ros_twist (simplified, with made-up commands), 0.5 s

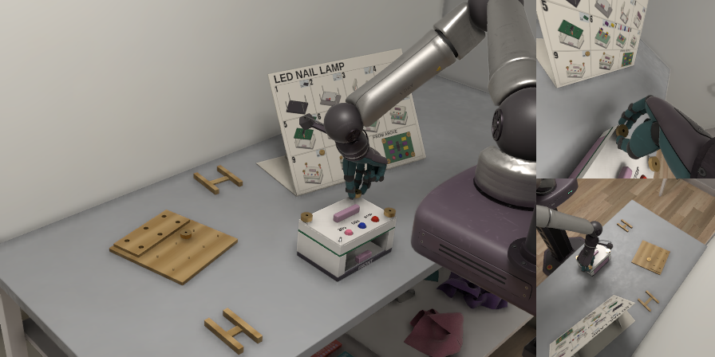R 470 -123 109, 0 0 -100, 18 -98 0, 18, tips 14 30 124, 24 62 125, 6 63 124, -10 40 64, -21 39 57. Base. Camera -356 961 891, 62 -61 -49, -69 -73 3

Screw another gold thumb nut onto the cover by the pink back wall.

twist: {linear: {x: 0.000, y: 0.000, z: -0.001}, angular: {x: 0.01, y: 0.00, z: -2.09}}
gripper: {position: 0.002}
thumb: {thumb_x: 0.001, thumb_y: 0.004, thumb_z: -0.001}
index: {index_x: 0.000, index_y: -0.002, index_z: -0.001}
middle: {middle_x: 0.000, middle_y: -0.004, middle_z: -0.001}
ring: {ring_x: 0.000, ring_y: 0.000, ring_z: -0.009}
little: {little_x: -0.001, little_y: 0.001, little_z: -0.007}
cmd_vel: {linear: {x: 0.000, y: 0.000}, angular: {z: 0.000}}
